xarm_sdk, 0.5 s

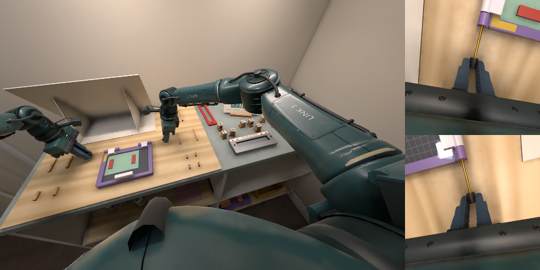R 560 21 890, 0 26 -97, 100 1 0, 12. L 557 342 891, 0 -26 -97, -100 -1 0, 12. Base. Camera 107 -23 1342, 67 -19 -71, -28 -96 0
right.set_servo_cartesian([560.5, 20.8, 890.3, 179.8, -15.0, 90.3])
right.set_gripper_position(97)
left.set_servo_cartesian([557.4, 341.7, 891.1, 179.7, -15.1, -89.3])
left.set_gripper_position(95)
base.move(0.0, 0.0, 0.0)

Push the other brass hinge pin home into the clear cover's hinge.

right.set_servo_cartesian([560.0, 39.1, 890.4, 179.8, -15.1, 90.4])
right.set_gripper_position(3)
left.set_servo_cartesian([557.4, 323.5, 891.1, 179.7, -15.1, -89.3])
left.set_gripper_position(0)
base.move(-0.1, 0.1, 0.0)
